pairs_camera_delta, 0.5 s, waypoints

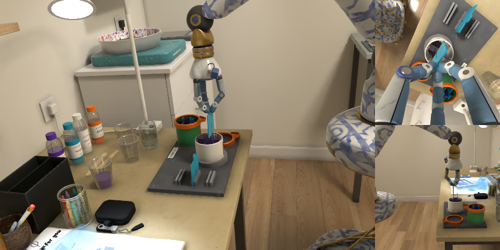R 62 -49 1004, 11 95 30, -96 2 29, 0, tips 0 -9 146, 5 4 145, -6 4 145. Camera 566, -11 -90 -41

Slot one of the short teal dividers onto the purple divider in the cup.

position x=+3 y=+5 z=+7 rotation rx=+0.2 ry=+0.0 rz=+0.0 grip=+8 thumb thumb_x=+0 thumb_y=+16 thumb_z=-9 index index_x=-18 index_y=-13 index_z=-14 middle middle_x=+18 middle_y=-11 middle_z=-13
